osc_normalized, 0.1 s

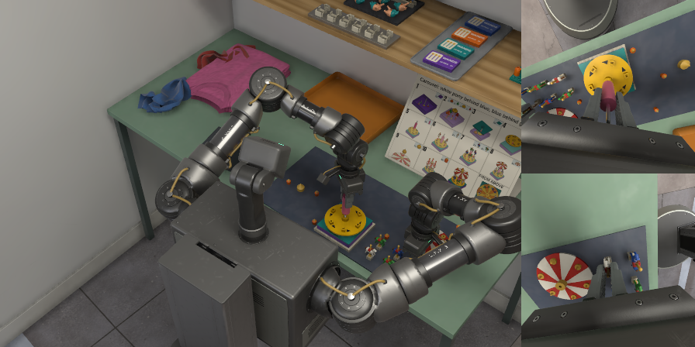R 462 -238 56, 0 0 -100, -100 8 0, 11. L 477 10 136, 0 0 -100, 61 80 0, 24. Base. Camera -653 -635 1566, 53 46 -71, 61 -79 -5

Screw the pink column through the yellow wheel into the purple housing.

[0.000, 0.000, 0.000, 0.000, 0.000, 0.000, 0.87, -0.003, 0.005, -0.005, 0.002, 0.002, 0.015, 1.00, 0.000, 0.000, 0.000]
